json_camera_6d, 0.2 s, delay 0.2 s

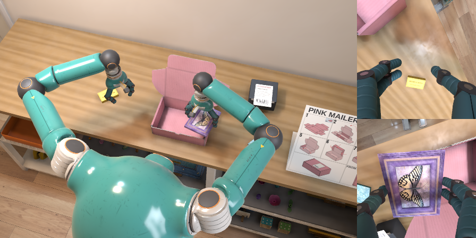R 94 -3 1552, 4 54 84, -86 -41 30, 95, tips 0 -60 146, 12 51 147, -12 52 147. L -239 -95 1599, 5 52 85, -80 53 -28, 53, tips 0 35 145, 12 -35 147, -12 -35 147. Base. Camera 1459, -4 -54 -84
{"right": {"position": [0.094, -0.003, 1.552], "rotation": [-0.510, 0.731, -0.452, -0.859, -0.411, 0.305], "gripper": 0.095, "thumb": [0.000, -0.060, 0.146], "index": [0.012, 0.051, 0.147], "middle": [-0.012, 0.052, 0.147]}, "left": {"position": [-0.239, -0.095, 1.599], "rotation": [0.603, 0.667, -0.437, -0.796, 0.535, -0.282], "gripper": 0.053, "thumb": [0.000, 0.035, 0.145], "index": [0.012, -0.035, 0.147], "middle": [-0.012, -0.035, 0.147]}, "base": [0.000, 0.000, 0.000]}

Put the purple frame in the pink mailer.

{"right": {"position": [0.021, -0.037, 1.603], "rotation": [-0.292, 0.813, -0.505, -0.956, -0.227, 0.187], "gripper": 0.080, "thumb": [0.000, -0.043, 0.147], "index": [0.012, 0.037, 0.147], "middle": [-0.012, 0.037, 0.147]}, "left": {"position": [-0.239, -0.095, 1.599], "rotation": [0.603, 0.667, -0.437, -0.796, 0.535, -0.282], "gripper": 0.053, "thumb": [0.000, 0.035, 0.145], "index": [0.012, -0.035, 0.147], "middle": [-0.012, -0.035, 0.146]}, "base": [0.000, 0.000, 0.000]}
